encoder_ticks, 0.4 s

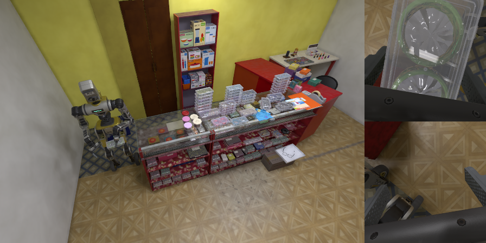R joints -27 9 -11 118 -162 72 -41, 267 -134 747, 25 32 -91, 79 -62 0, 110. L joints -9 11 -24 131 -158 104 -46, 266 74 854, 6 -34 -94, -99 -17 0, 100. Torso joints 474. Base. Camera 1745 548 2359, -72 16 -68, 26 97 -5
1741,2154,1928,3396,210,2863,1585,110,1941,2168,1774,3533,256,3233,1528,100,474,0,0,2048

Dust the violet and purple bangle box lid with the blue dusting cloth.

1740,2155,1929,3397,211,2862,1584,110,1942,2167,1773,3534,255,3235,1529,93,474,0,0,1951
